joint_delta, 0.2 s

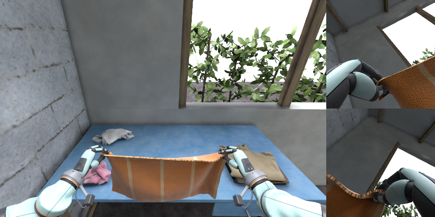R joints 38 69 -59 114 115 48 -60, 542 -218 1139, 80 37 -47, 50 0 86, 0, tips 13 38 105, 19 44 106, 3 41 105. L joints 32 65 -50 114 -40 -43 138, 542 213 1139, 80 -38 -47, -50 0 -86, 0, tips 11 -38 103, 19 -45 105, 3 -43 104. Torso joints 373. Base. Head 0 24. Camera 97 0 1537, 90 0 -43, 0 -100 0

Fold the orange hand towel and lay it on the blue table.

R495504513509504499492500t506541471i494470481m502485491 L435454602505513562396500t508465475i496526484m502512493 T477 B500500500
